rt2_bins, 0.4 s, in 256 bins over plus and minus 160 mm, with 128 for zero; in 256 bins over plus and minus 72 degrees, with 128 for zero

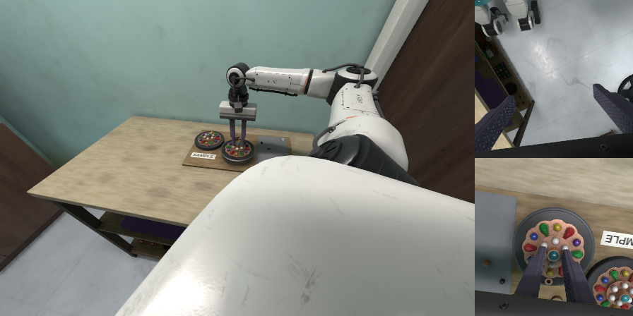R 365 -536 81, 0 0 -100, 94 35 0, 27. L 417 308 455, 0 0 -100, 0 100 0, 128. Base. Head -61 43. Camera 110 -72 485, 36 -64 -68, -87 -49 0

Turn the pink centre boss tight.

0 128 128 128 128 129 208 200 128 128 128 128 128 128 0 128 128 128 128 128
